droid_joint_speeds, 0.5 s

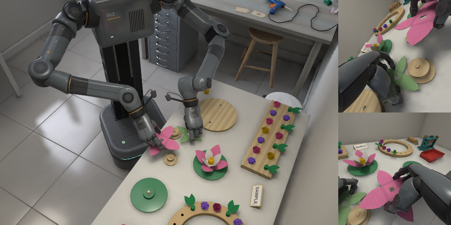R joints 56 54 -72 106 32 -53 107, 639 -53 68, 10 45 -89, 96 -27 -3, 44, tips 17 6 124, 27 90 125, 6 44 73, -13 40 65. L joints 45 46 -48 91 -142 61 -136, 619 98 1, 3 -1 -100, -99 11 -3, 30, tips 17 -14 108, 27 -78 109, 6 -44 75, -13 -40 67. Torso joints 604. Base. Camera 1317 -307 1069, -60 26 -75, 40 92 0

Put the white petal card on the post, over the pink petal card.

[0.00, 0.00, 0.00, 0.00, 0.00, 0.00, 0.00, 0.55, 0.000, 0.000, 0.000, 0.000, 0.000, 0.000, 0.000, 0.000, 0.000, 0.000, 0.000, 0.000, 0.01, 0.01, 0.01, 0.01, 0.01, 0.02, 0.00, 0.65, -0.001, 0.006, 0.006, 0.000, -0.006, 0.008, 0.000, 0.000, 0.000, 0.000, 0.000, 0.000, 0.000, 0.000, 0.000, 0.000]
